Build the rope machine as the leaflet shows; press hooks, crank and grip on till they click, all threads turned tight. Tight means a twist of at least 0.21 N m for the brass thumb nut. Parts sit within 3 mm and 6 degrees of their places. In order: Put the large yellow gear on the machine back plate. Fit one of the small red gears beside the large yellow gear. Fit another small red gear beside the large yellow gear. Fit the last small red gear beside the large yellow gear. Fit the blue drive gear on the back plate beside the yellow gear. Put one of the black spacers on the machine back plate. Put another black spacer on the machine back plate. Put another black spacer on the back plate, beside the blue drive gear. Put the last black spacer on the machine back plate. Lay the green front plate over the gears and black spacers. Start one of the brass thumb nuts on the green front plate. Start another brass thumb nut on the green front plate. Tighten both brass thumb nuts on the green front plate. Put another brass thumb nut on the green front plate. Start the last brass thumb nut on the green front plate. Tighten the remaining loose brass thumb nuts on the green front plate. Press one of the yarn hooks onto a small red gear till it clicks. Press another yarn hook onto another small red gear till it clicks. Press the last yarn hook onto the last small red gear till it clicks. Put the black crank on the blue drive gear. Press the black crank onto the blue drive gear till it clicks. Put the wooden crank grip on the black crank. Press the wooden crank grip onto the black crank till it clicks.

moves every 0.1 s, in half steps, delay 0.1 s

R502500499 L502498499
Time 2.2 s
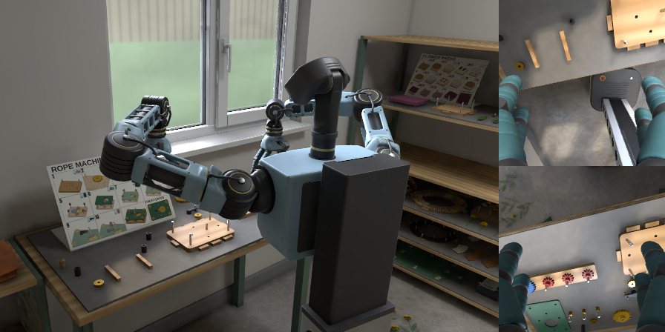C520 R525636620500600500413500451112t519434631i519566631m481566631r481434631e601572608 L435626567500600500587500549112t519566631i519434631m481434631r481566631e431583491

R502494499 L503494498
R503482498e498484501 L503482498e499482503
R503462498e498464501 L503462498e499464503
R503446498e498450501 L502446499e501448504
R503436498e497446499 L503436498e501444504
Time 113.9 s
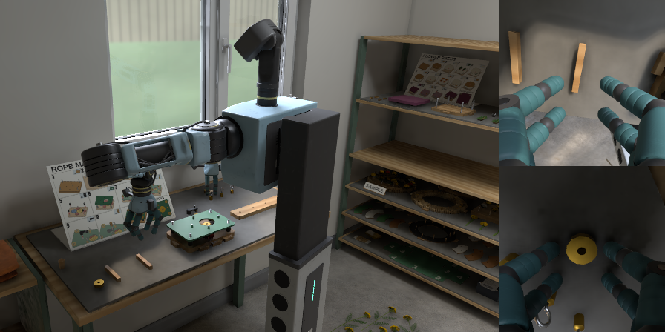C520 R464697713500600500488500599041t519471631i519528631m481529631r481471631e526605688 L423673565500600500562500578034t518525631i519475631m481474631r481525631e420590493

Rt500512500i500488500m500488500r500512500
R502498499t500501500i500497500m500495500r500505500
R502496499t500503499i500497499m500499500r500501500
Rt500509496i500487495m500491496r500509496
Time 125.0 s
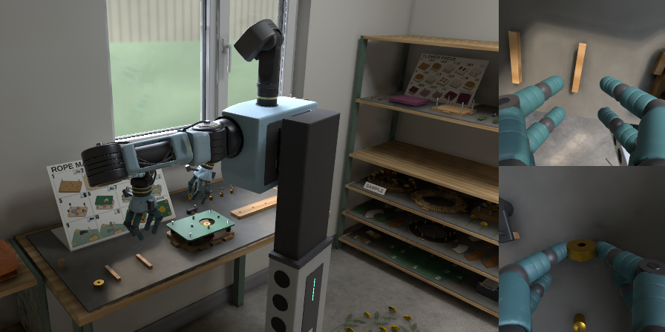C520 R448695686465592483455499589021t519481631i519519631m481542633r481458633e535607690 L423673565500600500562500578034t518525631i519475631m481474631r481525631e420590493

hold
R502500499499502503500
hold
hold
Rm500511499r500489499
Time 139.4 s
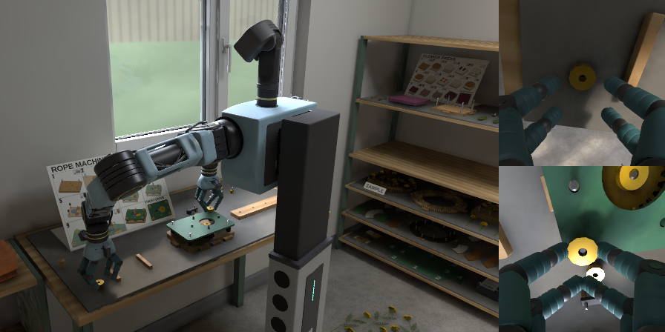C520 R467684641500600500415500447021t519482630i519520631m481506626r481495626e520596688 L399693528500600500562500578041t518529631i519471631m481471631r481529631e433590479

L504520499
L503514501
L503506501
hold
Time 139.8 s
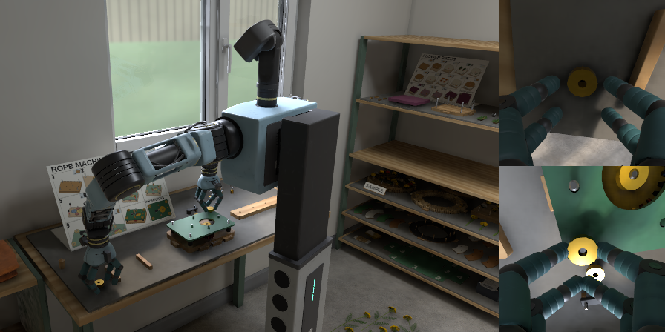C520 R467684641500600500415500447021t519482630i519520631m481506626r481495626e520596688 L400697528500600500562500578041t518529631i519471631m481471631r481529631e432591480

hold
hold
L503500501t500489500i500512500m500511500r500489500
hold
Lt500489500i500512500m500512500r500489500
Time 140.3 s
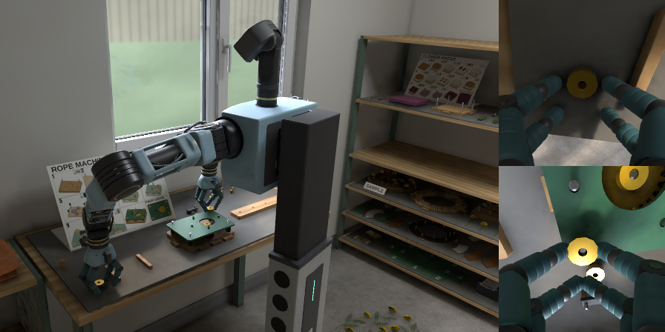C520 R467684641500600500415500447021t519482630i519520631m481506626r481495626e520596688 L400697528500600500562500578027t518521631i519478631m481478631r481523631e432591480

Lt500499500i500503499m500503499r500498500
L502496499t500494498i500511496m500509497r500491497
Lt500488495i500521491m500517492r500483493
L501494502t500484493i500524489m500520490r500479490
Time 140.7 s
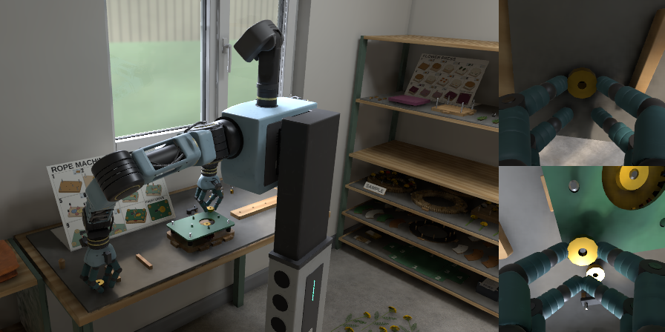C520 R467684641500600500415500447021t519482630i519520631m481506626r481495626e520596688 L400697527500600500562500578023t518520631i519481631m481488628r481513628e432591480

Rt500516494i500472487m500489495 L504490502t500485494m500515493r500485493
L505478504500496500500t500483494i500527488m500511495r500489495
L511462509500488500500
L531434530500466500500
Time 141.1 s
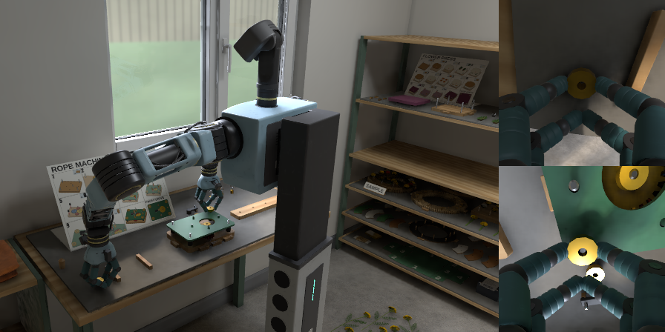C520 R467684641500600500415500447021t519482630i519520631m481506626r481495626e520596688 L400694528500600500560500580022t518519630i519481631m481495626r481506626e433590479

L554412556500440500500
L577402581500414500500
L588406598500394500500
L594432606500382500500
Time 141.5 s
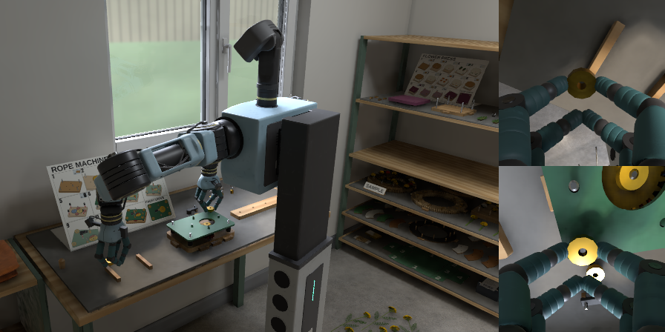C520 R467684641500600500415500447021t519482630i519520631m481506626r481495626e520596688 L411678540500600500518500598022t518519630i519481631m481495626r481506626e436589476

L594460610500378500500
L591482610502378499500e417510578
L589494609502378499500
L584496605502378499500
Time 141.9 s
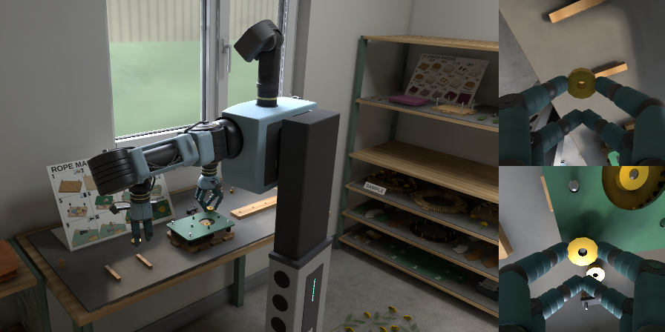C520 R467684641500600500415500447021t519482630i519520631m481506626r481495626e519596688 L427673559499600500447500585022t518519630i519481631m481495626r481506626e424590488

L583498604502378499500
L580498600502378499500
L579500599502378499500
L579500594502378499500e467540627
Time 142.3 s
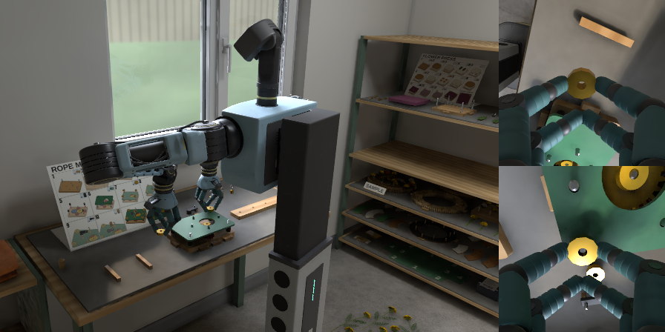C520 R467684641500600500415500447021t519482630i519520631m481506626r481495626e519596688 L441673577499600500404499527022t518519630i519481631m481495626r481506626e413596510

L574500587502382499500e482542622
L565508572502400499500e494540600
L551518555502422499500e503538577
L531528532502452499500
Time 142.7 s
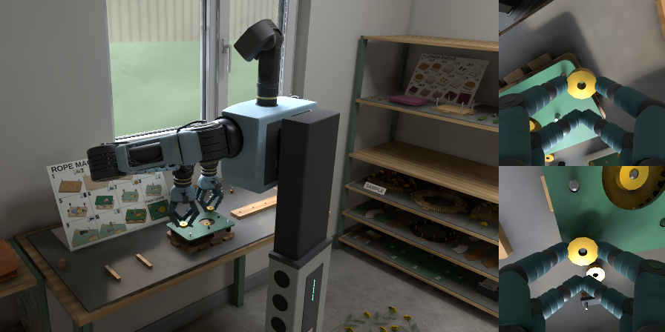C520 R467684641500600500415499447021t519482630i519520631m481506626r481495626e519596688 L453675591500600499406499465022t518519630i519481631m481495626r481506626e411603530

L516534513502476499500
L507526503
hold
hold
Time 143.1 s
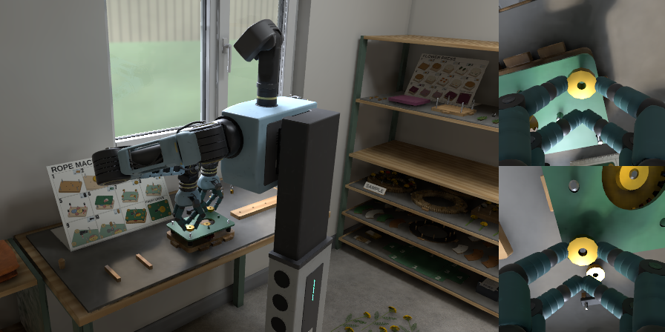C520 R467684641500600500415500447021t519482630i519520631m481506626r481495626e519596688 L455679592500600500411500455022t518519630i519481631m481495626r481506626e412606532

hold
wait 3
L501500497
hold
hold
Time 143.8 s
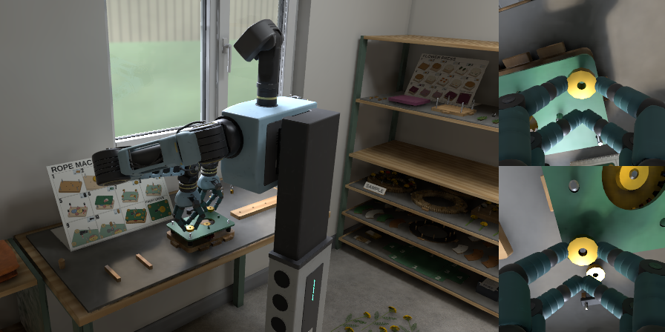C520 R467684641500600500415499447021t519482630i519520631m481506626r481495626e519596688 L454680592500600500411500455022t518519630i519481631m481495626r481506626e412606532

hold
L503500501501500502500
L503500501502500503500
L506502501506500506500
L507506500
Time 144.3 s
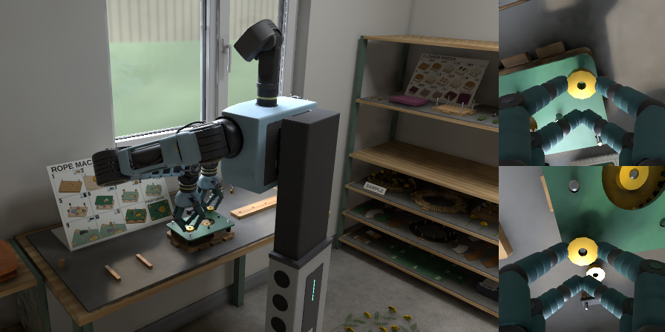C520 R467684641500600500415499447021t519482630i519520631m481506626r481495626e519596688 L455680592499600501411499455022t518519630i519481631m481495626r481506626e412606532

L504510499
L504514499
L502514499
L502514499
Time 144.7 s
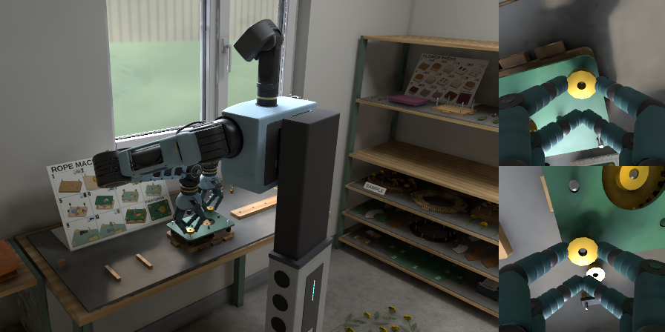C520 R467684641500600500415500447021t519482630i519520631m481506626r481495626e519596688 L455682592498600503411499455022t518519630i519481631m481495626r481506626e412608532

L502512499
hold
hold
hold
